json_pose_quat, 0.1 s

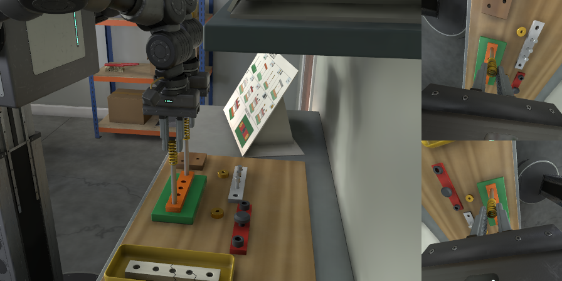R 509 -148 194, 0 0 -100, -98 -18 0, 19. L 483 -12 194, 0 0 -100, 98 19 0, 19. Base. Camera 873 -951 588, -30 87 -40, 94 33 1
{"right": {"position": [0.509, -0.148, 0.194], "rotation": [0.001, 0.769, -0.640, 0.000], "gripper": 0.019}, "left": {"position": [0.483, -0.012, 0.194], "rotation": [0.000, -0.638, -0.770, 0.000], "gripper": 0.019}, "base": [0.000, 0.000, 0.000]}

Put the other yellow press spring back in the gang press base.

{"right": {"position": [0.508, -0.148, 0.178], "rotation": [0.001, 0.769, -0.639, 0.000], "gripper": 0.016}, "left": {"position": [0.483, -0.011, 0.178], "gripper": 0.015}}
